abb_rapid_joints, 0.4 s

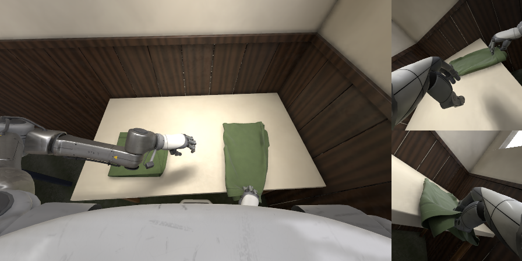R joints -47 15 -28 100 -113 -47 128, 247 -244 21, 56 -26 -79, 71 -33 62, 0, tips 16 38 135, 25 54 135, 6 54 136, -12 51 132. L joints 46 59 -97 131 -2 -25 54, 388 50 163, 8 -24 -97, -30 92 -26, 43, tips 14 -21 134, 25 -80 135, 6 -80 135, -11 -80 131. Torso joints 858. Base. Camera 121 1 763, 54 0 -84, 1 -100 0
T_ROB_R: MoveAbsJ [-46.6,14.6,-27.8,99.7,-113.1,-46.7,128.3], vmax, fine, tool0;
T_ROB_R: g_MoveTo 0.0;
T_ROB_R: Set_thumb [16.4,38.1,134.8];
T_ROB_R: Set_index [24.9,54.1,135.2];
T_ROB_R: Set_middle [6.1,54.3,136.4];
T_ROB_R: Set_ring [-11.6,51.4,131.8];
T_ROB_L: MoveAbsJ [46.3,58.8,-97.0,130.6,-2.5,-24.9,54.0], vmax, fine, tool0;
T_ROB_L: g_MoveTo 43.0;
T_ROB_L: Set_thumb [13.7,-20.9,134.0];
T_ROB_L: Set_index [25.2,-80.0,135.0];
T_ROB_L: Set_middle [6.4,-80.2,135.3];
T_ROB_L: Set_ring [-11.1,-80.5,130.9];
Set_torso [858.1];
Set_base [0.0,0.0,0.0];

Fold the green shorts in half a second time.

T_ROB_R: MoveAbsJ [-46.8,14.5,-27.8,100.2,-113.0,-46.4,127.8], vmax, fine, tool0;
T_ROB_R: g_MoveTo 0.4;
T_ROB_R: Set_thumb [21.5,78.5,114.6];
T_ROB_R: Set_index [19.3,33.4,125.2];
T_ROB_R: Set_middle [5.1,39.3,128.4];
T_ROB_R: Set_ring [-11.6,51.0,131.6];
T_ROB_L: g_MoveTo 42.9;
T_ROB_L: Set_thumb [13.9,-21.0,134.0];
T_ROB_L: Set_middle [6.6,-80.5,134.8];
T_ROB_L: Set_ring [-10.9,-80.3,130.9];
Set_base [0.2,0.0,0.0];
